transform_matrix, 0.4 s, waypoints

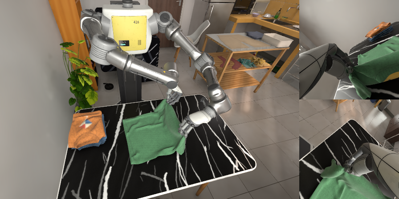R 496 178 863, 3 -36 -93, -10 93 -36, 0, tips 18 49 134, 27 56 136, 7 46 132, -11 52 132. L 732 175 863, 10 -40 -91, -22 88 -41, 0, tips 19 -49 132, 26 -61 136, 8 -56 135, -11 -52 132. Base. Camera 1094 -113 1461, -71 20 -67, 23 97 4
right matrix: -0.995 -0.100 0.027 0.496 -0.103 0.927 -0.360 0.178 0.011 -0.360 -0.933 0.863; gripper: 0.000; thumb: 0.018 0.049 0.134; index: 0.027 0.056 0.136; middle: 0.007 0.046 0.132; ring: -0.011 0.052 0.132
left matrix: -0.969 -0.225 0.099 0.732 -0.245 0.883 -0.400 0.175 0.003 -0.412 -0.911 0.863; gripper: 0.000; thumb: 0.019 -0.049 0.132; index: 0.026 -0.061 0.136; middle: 0.008 -0.056 0.135; ring: -0.011 -0.052 0.132
base: 0.000 0.000 0.000

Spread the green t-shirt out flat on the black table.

right matrix: -0.995 -0.096 0.037 0.496 -0.103 0.911 -0.400 0.210 0.004 -0.402 -0.916 0.832; thumb: 0.024 0.091 0.107; index: 0.017 0.027 0.121; middle: 0.005 0.041 0.128; ring: -0.011 0.052 0.131
left matrix: -0.967 -0.227 0.111 0.732 -0.253 0.870 -0.423 0.208 0.000 -0.437 -0.900 0.831; thumb: 0.023 -0.084 0.110; index: 0.020 -0.034 0.122; middle: 0.006 -0.044 0.128
